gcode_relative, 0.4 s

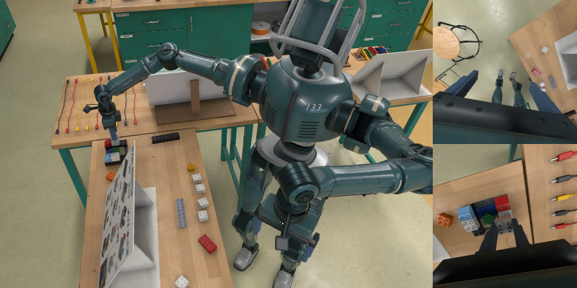R 284 -702 82, 0 2 -100, -72 -70 -2, 31. L 530 159 371, 0 0 -100, 0 -100 0, 110. Base. Camera 935 243 1044, -61 -39 -69, -55 84 1

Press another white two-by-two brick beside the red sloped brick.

T1 G91 G1 X1.3 Y-5.1 Z-7.1 A-0.1 B0.0 C1.7 S0.4
